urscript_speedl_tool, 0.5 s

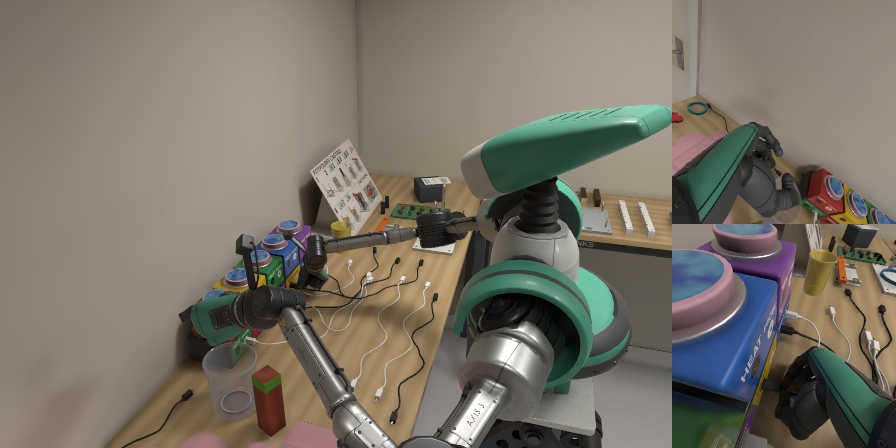R -144 872 1359, -49 87 -2, 42 26 87, 0, tips 16 37 106, 19 53 108, 7 45 63, -10 43 56, -22 41 51. L -244 537 793, -20 46 86, 93 -17 31, 15, tips 18 -26 107, 17 -68 107, 6 -43 74, -10 -40 67, -21 -39 60. Base. Camera 895, -2 43 90, 100 4 0

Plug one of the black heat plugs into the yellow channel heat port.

speedl(in_tool([-0.019, 0.006, -0.007, 0.00, 0.00, 0.00]), a=5) # right
rq_move(255) # right
set_thumb([0.000, 0.000, 0.000]) # right
set_index([0.000, 0.000, 0.000]) # right
set_middle([0.000, 0.000, 0.000]) # right
set_ring([0.000, 0.000, 0.000]) # right
set_little([0.000, 0.000, 0.000]) # right
speedl(in_tool([0.000, 0.000, 0.000, 0.00, 0.00, 0.00]), a=5) # left
rq_move(215) # left
set_thumb([0.000, 0.000, 0.000]) # left
set_index([0.000, 0.000, 0.000]) # left
set_middle([0.000, 0.000, 0.000]) # left
set_ring([0.000, 0.000, 0.000]) # left
set_little([0.000, 0.000, 0.000]) # left
set_base([0.001, 0.000, 0.002])
